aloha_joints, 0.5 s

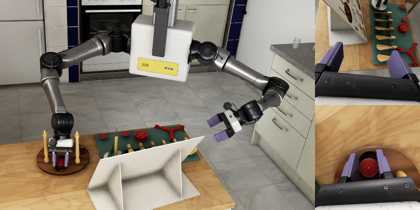R joints 80 42 -103 77 -109 44 32, 679 -282 47, 47 12 -87, 24 -97 0, 37. L joints 36 72 -35 108 120 -57 129, 485 322 212, 27 -79 -55, -93 -35 5, 94. Torso joints 471. Base. Camera 1898 264 1101, -86 -12 -50, -18 98 9
[0.625, 1.260, -0.612, 1.893, 2.094, -0.991, 2.252, 1.00, 1.402, 0.727, -1.793, 1.348, -1.902, 0.764, 0.565, 0.39, 0.471, 0.000, 0.000, 0.000]

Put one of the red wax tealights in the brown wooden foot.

[0.624, 1.263, -0.611, 1.893, 2.097, -0.992, 2.250, 1.00, 1.380, 0.695, -1.788, 1.294, -1.896, 0.744, 0.546, 0.34, 0.470, 0.000, 0.000, 0.000]
